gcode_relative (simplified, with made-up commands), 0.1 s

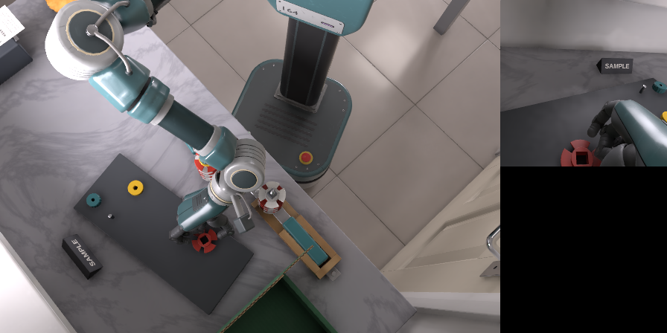R 559 -9 22, 34 24 -91, 55 -84 -1, 34, tips 15 13 109, 16 80 110, 6 44 74, -9 40 66, -21 39 59. Camera 609 119 981, -23 -11 -97, -40 92 -1

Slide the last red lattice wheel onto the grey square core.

G91 G1 X0.3 Y0.5 Z-2.8 A0.0 B0.0 C0.0 S34.8
